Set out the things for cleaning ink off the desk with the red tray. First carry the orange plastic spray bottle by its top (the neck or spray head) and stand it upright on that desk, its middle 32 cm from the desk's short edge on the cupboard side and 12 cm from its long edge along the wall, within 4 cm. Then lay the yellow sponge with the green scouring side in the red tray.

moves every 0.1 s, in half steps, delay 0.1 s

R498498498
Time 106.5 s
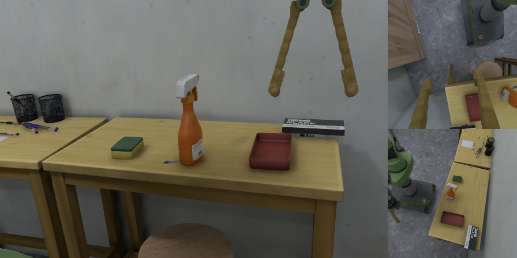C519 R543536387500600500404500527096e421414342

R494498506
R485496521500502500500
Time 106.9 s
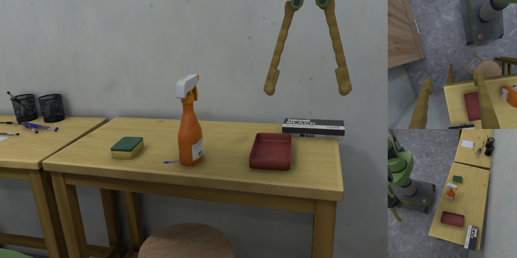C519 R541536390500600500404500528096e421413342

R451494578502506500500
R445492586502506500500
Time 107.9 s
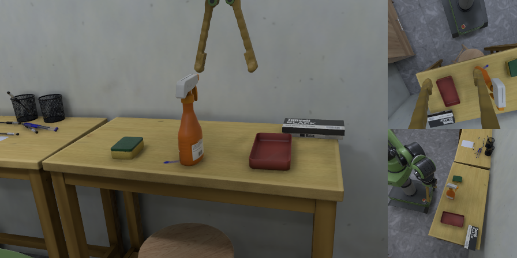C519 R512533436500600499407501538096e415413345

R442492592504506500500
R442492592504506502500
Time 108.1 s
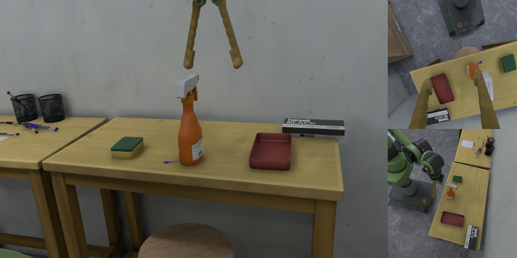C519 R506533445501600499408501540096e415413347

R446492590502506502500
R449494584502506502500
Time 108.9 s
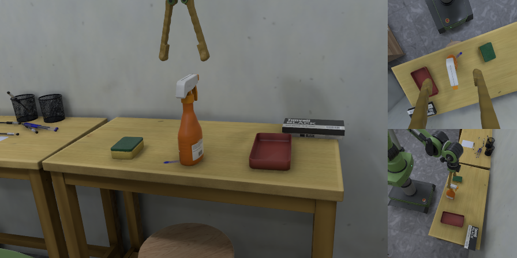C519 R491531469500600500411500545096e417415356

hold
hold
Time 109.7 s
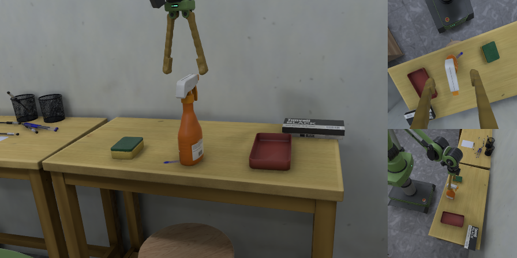C519 R491542469500600500411500545075e420416361

R500540496
R500530496
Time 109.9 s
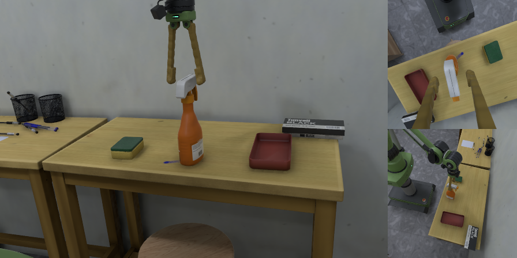C519 R491546469500600500411500545061e421416362

R500516498
hold
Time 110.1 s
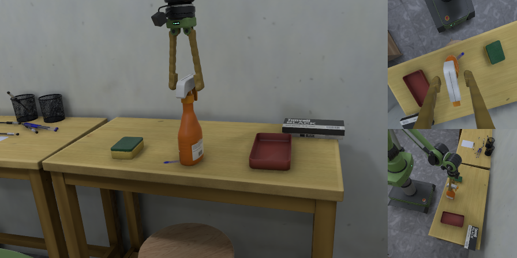C519 R492549469500600500411500545056e422417363

hold
R500498498502500500460
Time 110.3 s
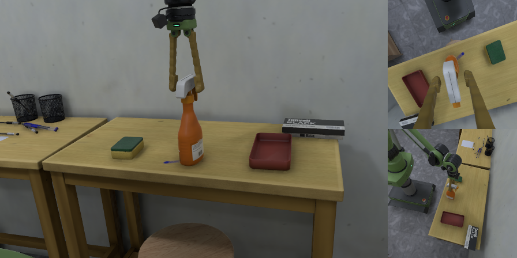C519 R492550469500600500411500545056e423417364

R500498498502500500460
R500498498500500500460
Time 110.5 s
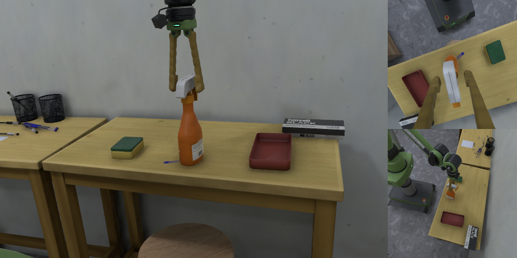C519 R492550469500600500411500545056e423417364

R500496498500500500460
R500498498500500500460
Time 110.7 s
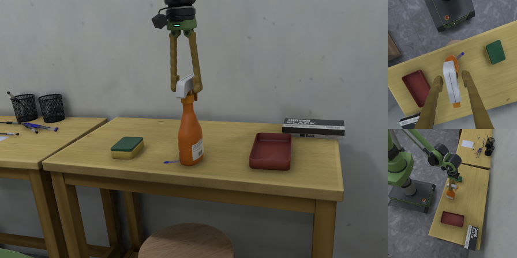C519 R492550469500600500411500545042e423417364

R498496496500500500463
hold
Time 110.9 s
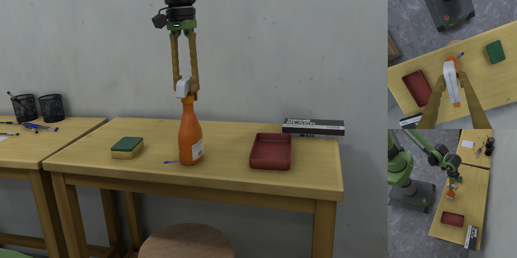C519 R492550469500600500411500545024e423417364

hold
hold
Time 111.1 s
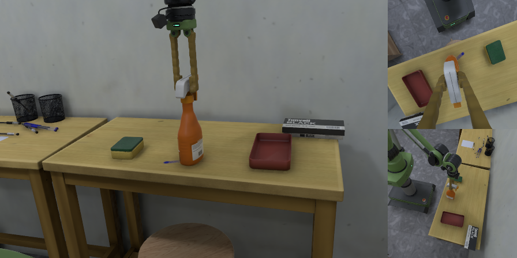C519 R492550469500600500411500545023e422417364

hold
hold
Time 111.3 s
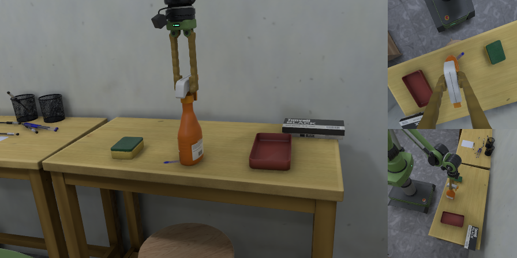C519 R492550469500600500411500545023e422417364

hold
hold
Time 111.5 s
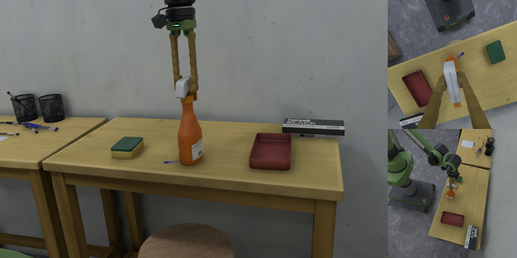C519 R492550469500600500411500545023e422417364

hold
R500496498
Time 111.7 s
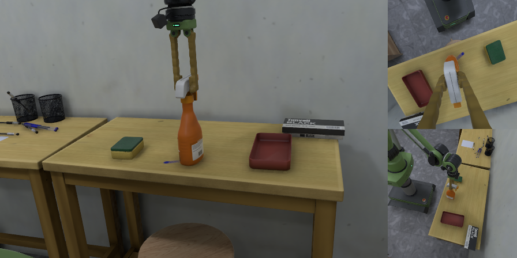C519 R492550469500600500411500545023e422417364

R500494496
hold
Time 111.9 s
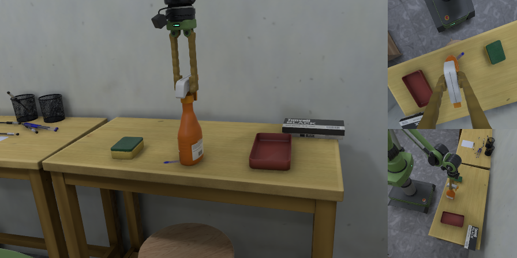C519 R492550469500600500411500545023e422417364

hold
hold
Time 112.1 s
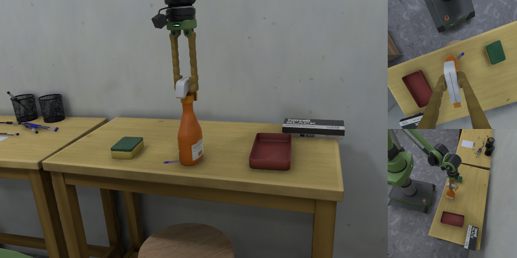C519 R492550469500600500411500545023e422417364

R498482500
R500468500
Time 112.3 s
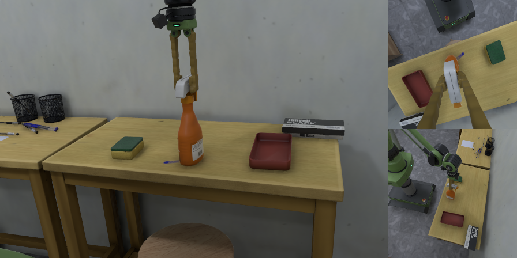C519 R492550469500600500411500545023e422417364

R504456504
R508452510
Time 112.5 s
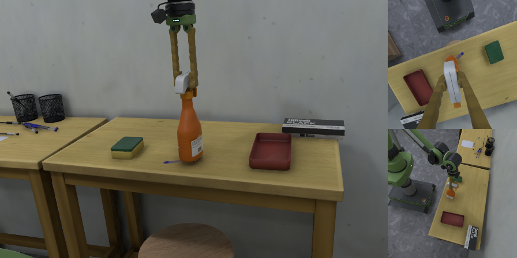C519 R492546469500600500411500545023e422416363

R509458514
R508468510
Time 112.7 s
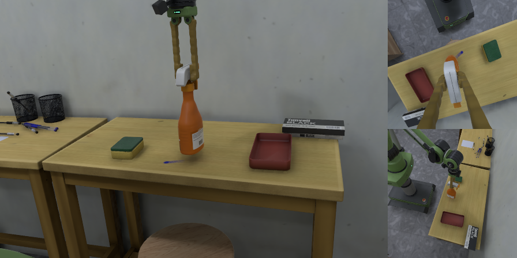C519 R493542471500600500411500545023e421416362

R506482506
hold
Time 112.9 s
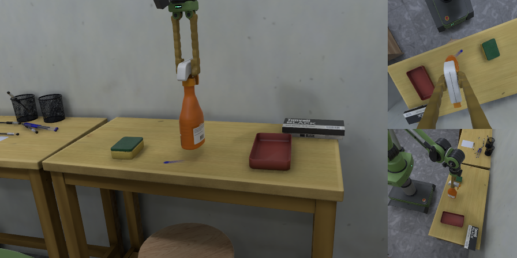C519 R493539472500600500411500545023e421416362

hold
hold
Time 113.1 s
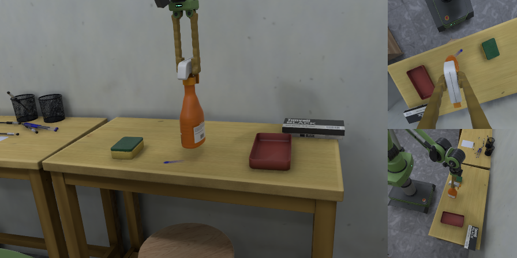C519 R494539472500600500411500545023e421416362

R510494512
R523494531
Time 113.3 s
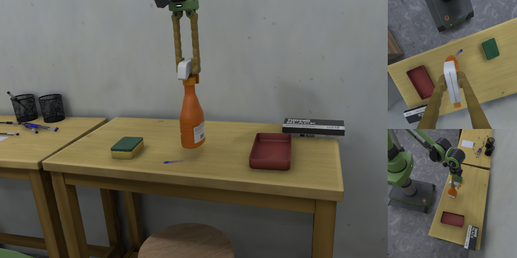C519 R494539472500600500411500545023e421416362

R540496556
R549496570
